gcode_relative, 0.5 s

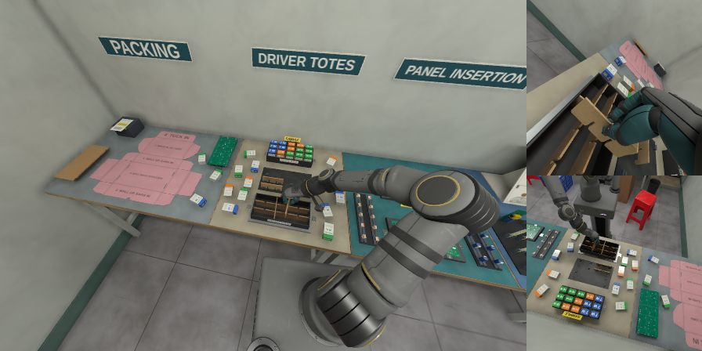R 407 107 89, 1 6 -100, 15 99 6, 0, tips 13 35 104, 18 45 105, 3 45 105. Base. Camera 15 167 752, 62 7 -78, 12 -99 0

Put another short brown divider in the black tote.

G91 G1 X-2.1 Y0.5 Z-1.3 A0.0 B0.3 C1.6 S0.0
